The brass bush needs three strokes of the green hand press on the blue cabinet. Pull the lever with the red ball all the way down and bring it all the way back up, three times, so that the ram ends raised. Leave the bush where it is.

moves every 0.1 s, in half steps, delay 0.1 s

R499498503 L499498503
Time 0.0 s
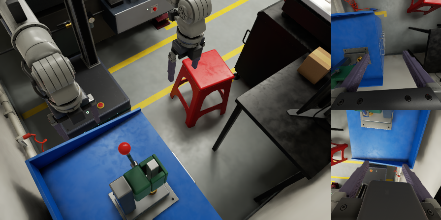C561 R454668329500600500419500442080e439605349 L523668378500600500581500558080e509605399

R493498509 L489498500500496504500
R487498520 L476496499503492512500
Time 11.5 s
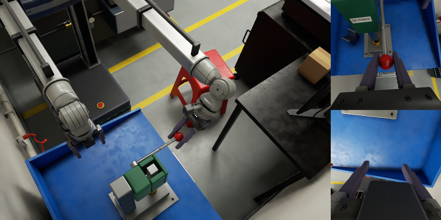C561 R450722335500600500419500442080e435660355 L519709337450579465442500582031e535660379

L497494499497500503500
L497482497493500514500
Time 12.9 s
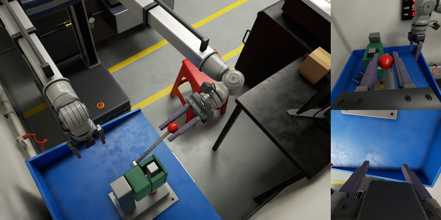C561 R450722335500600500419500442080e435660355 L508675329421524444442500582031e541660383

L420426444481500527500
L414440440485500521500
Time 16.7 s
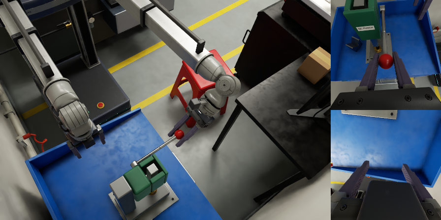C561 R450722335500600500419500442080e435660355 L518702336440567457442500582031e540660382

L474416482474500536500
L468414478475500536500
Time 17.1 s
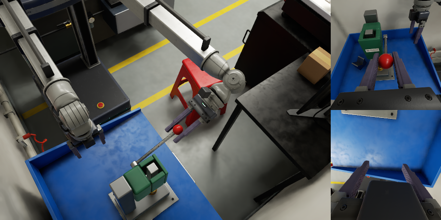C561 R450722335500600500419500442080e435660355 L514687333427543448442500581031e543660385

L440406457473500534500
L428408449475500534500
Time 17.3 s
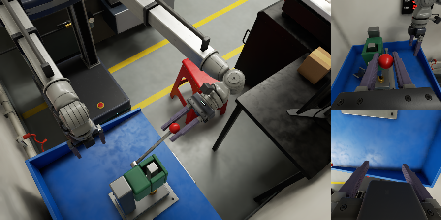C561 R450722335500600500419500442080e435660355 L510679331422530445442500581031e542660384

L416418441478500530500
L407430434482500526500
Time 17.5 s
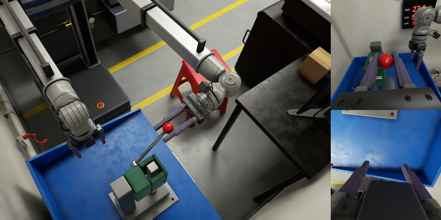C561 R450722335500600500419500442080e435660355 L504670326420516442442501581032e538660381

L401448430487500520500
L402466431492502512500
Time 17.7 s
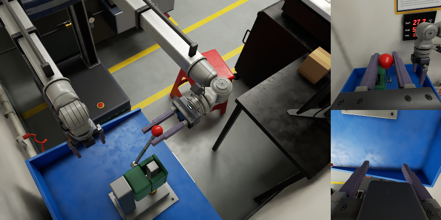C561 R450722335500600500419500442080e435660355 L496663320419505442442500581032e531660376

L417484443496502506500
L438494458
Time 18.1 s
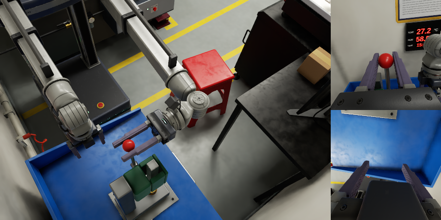C561 R449722335500600500419500442080e435660355 L479659308418499442442500582032e517660366

L511494511
L534492525
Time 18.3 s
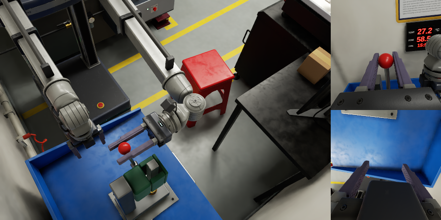C561 R450722335500600500419500442080e435660355 L478659307418499442442500582031e516660365

L562498547500500500500
L582508560503498497500
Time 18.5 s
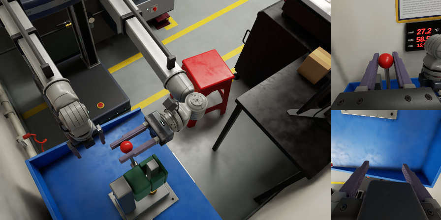C561 R449723335500600500419500442080e435660355 L480659309418498442442500582031e518660367

L588524564507500491500
L585540563511500485500
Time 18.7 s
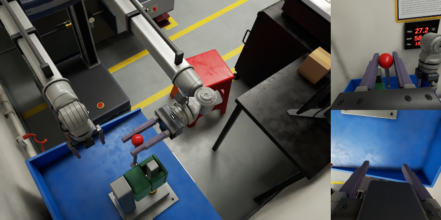C561 R449722335500600500419500442080e435660355 L488660315418500442442500582032e525660371

L579556559515500479500
L573566553518500474500
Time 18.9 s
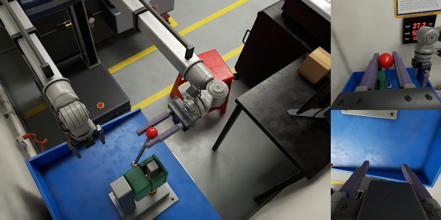C561 R450722335500600500419500442080e435660355 L497664321419506442442500582032e532660377

L561574545521500470500
L552576538522500470500
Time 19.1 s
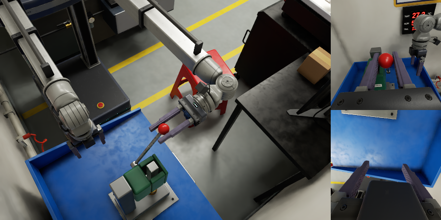C561 R450722335500600500419500442080e435660355 L504670326420517443442500582032e538660381

L543578532522500470500
L534576527522500470500
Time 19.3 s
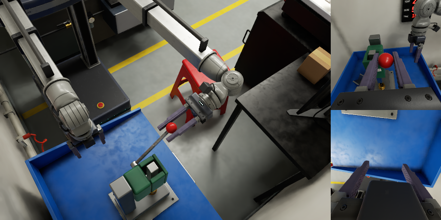C561 R450722335500600500419500442080e435660355 L510678330422529445442500582031e542660384

L528576521522500468500
L522574517523500467500
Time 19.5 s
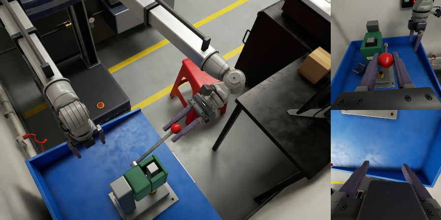C561 R450722335500600500419500442080e435660355 L514686333426541447442500582031e543660385

L518570512522500468500
L513566510522500468500
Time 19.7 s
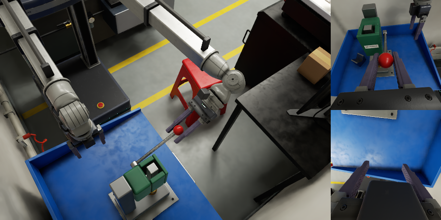C561 R450722335500600500419500442080e435660355 L516693335431553451442500582031e543660384

L509562505522500470500
L506556504522500470500
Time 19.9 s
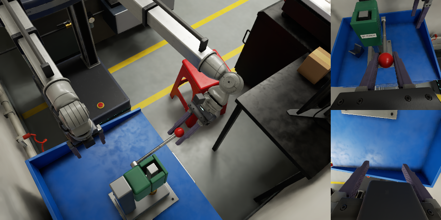C561 R450722335500600500419500442080e435660355 L518700336438564456442501582031e541660383

L503544501518498476500
L500530500514498481500
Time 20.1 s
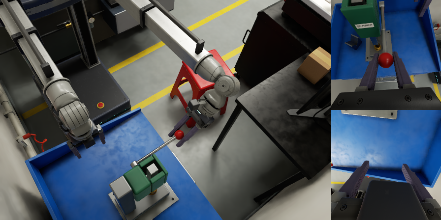C561 R450722335500600500419500442080e435660355 L519706337445574461442500582031e537660381

L497516499508500488500
hold
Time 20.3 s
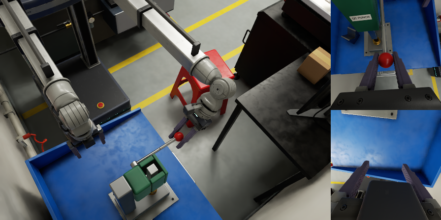C561 R450722335500600500419500442080e435660355 L520710337451580465442500581031e535660379

L494492496497500503500
L491480495490500513500
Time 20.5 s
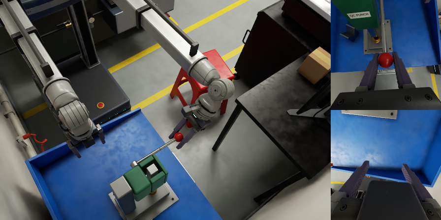C561 R449722335500600500419500442080e435660355 L520710337453581466442500581031e534660378

L491460493484500524500
L488444492479500530500
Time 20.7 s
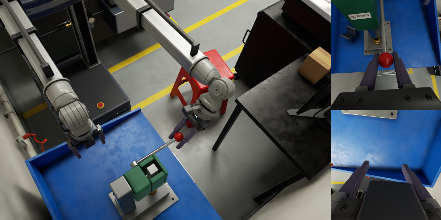C561 R450723335500600500419500442080e435660355 L520709337450579464442500581031e535660379

L485434489477500533500
L482430488477500533500
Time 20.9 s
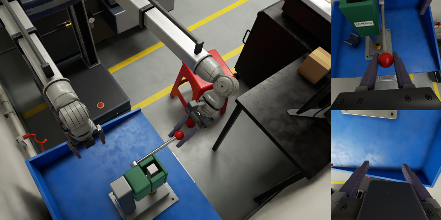C561 R450722335500600500419500442080e435660355 L519704337443571459442500581032e538660381

L479426485477500533500
L474422484477500533500
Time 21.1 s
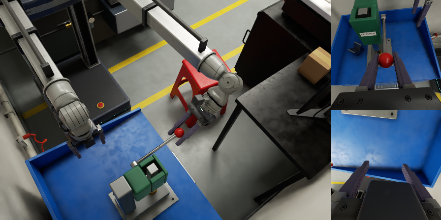C561 R450722335500600500419500442080e435660355 L518698336436561454442500581032e541660383

L470420479477500533500
L464416475475500534500
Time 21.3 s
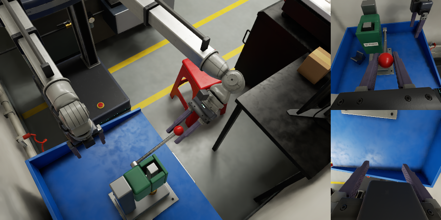C561 R450722335500600500419500442080e435660355 L516691334430550450442500581032e543660385

L456414470475500534500
L449412464475500534500
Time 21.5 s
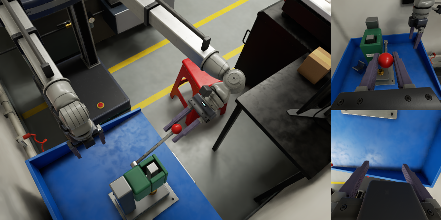C561 R450722335500600500419500442080e435660355 L513684332425538446442500581032e543660385

L437414456476500531500
L428416449478500530500
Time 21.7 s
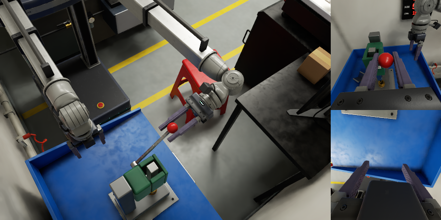C561 R450722335500600500419500442080e435660355 L508676329421525444442500581032e541660383

L420428444481500527500
L414440440485500521500
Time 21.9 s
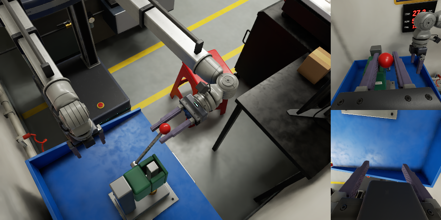C561 R450722335500600500419500442080e435660355 L502668324419513442442500581032e536660380

L411456438489500515500
L414472440494502511500
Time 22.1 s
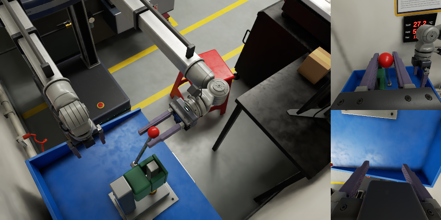C561 R450722335500600500419500442080e435660355 L493662319419504442442500581032e529660375

L426484450
L445492464499500503500
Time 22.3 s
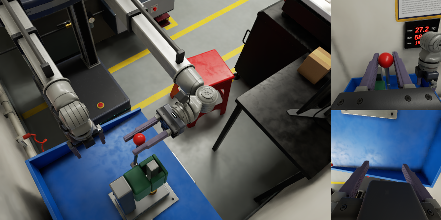C561 R450722335500600500419500442080e435660355 L485660312419499442442500581032e522660369

L471494481
hold
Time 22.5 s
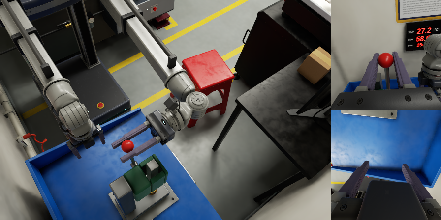C561 R450723335500600500419500442080e435660355 L479660308418499442442500582031e516660366

hold
hold
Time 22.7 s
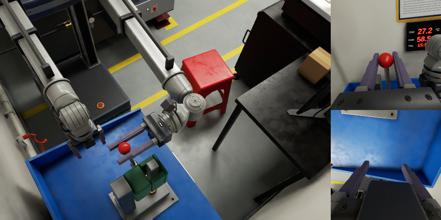C561 R450723335500600500419500442080e435660355 L478660307418499442442500582031e515660365

L496492500498500501518
hold
hold
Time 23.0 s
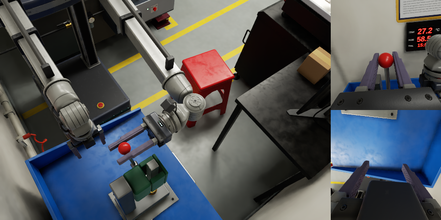C561 R450723335500600500419500442080e435660355 L478660307418499442442500582031e515660365

hold
hold
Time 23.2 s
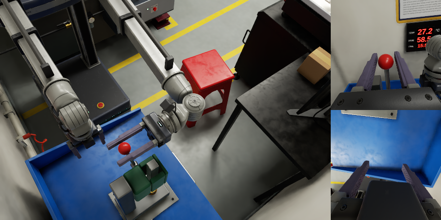C561 R449722335500600500419500442080e435660355 L477659307418498442442500582044e515660365

hold
L502498506500500500530
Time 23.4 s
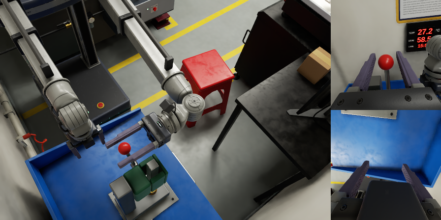C561 R449722335500600500419500442080e435660355 L477659307418498442442500582049e515660365

L514498514
L531498524
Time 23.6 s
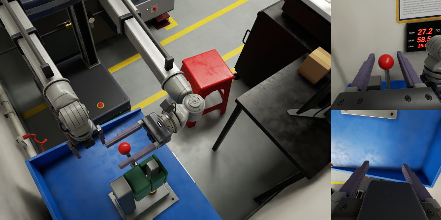C561 R450722335500600500419500442080e435660355 L477659307418499442442500582058e515660365

L552496540
L565498550
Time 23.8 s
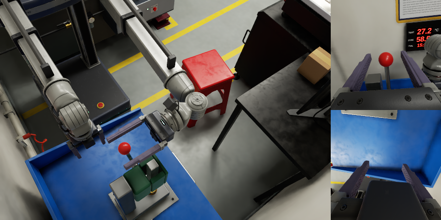C561 R450722335500600500419500442080e435660355 L480659309419499442442500581076e518660367

L572498556
L574498557
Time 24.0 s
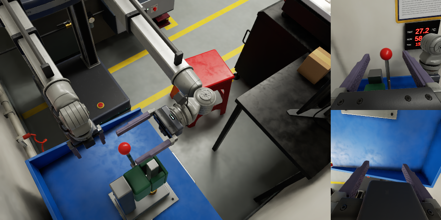C561 R450722335500600500419500442080e435660355 L487659314419499442442500581079e524660371

L574498557500500500500
L571498554
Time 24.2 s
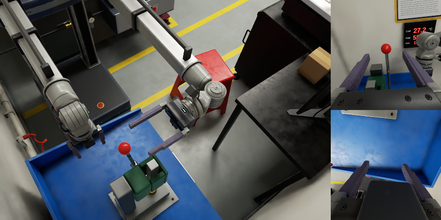C561 R450722335500600500419500442080e435660355 L495659319419499442442500581079e531660376

L559498545
L543498532
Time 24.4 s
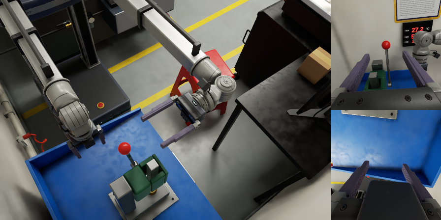C561 R450722335500600500419500442080e435660355 L502659325419499442442500581079e537660381

L520498518
L506496509
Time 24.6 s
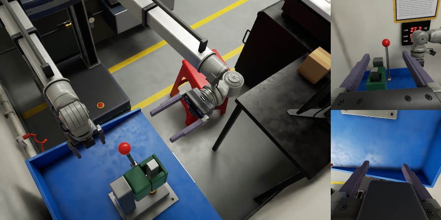C561 R450722335500600500419500442080e435660355 L507659328419499442442500581079e542660383

hold
hold
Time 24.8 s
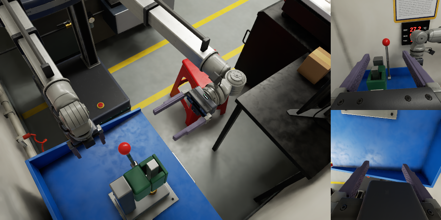C561 R450722335500600500419500442080e435660355 L508659329419499442442500581079e543660384

L498498501
hold
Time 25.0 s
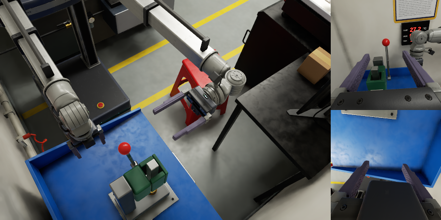C561 R450722335500600500419500442080e435660355 L508659329419499442442500581079e543660384

hold
L498498501500500500500
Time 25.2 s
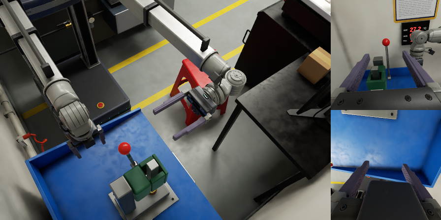C561 R450722335500600500419500442080e435660355 L508659329419499442442500581079e543660384

hold
hold
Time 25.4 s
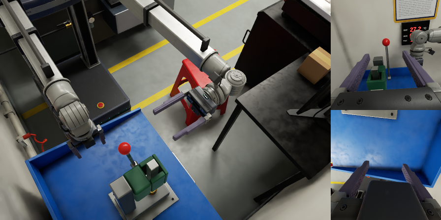C561 R450722335500600500419500442080e435660355 L508660329419499442442500581079e543660384

hold
hold
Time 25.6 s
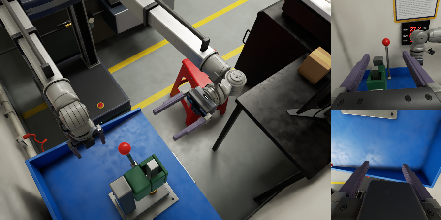C561 R450722335500600500419500442080e435660355 L508660329419499442442500581079e543660384

done
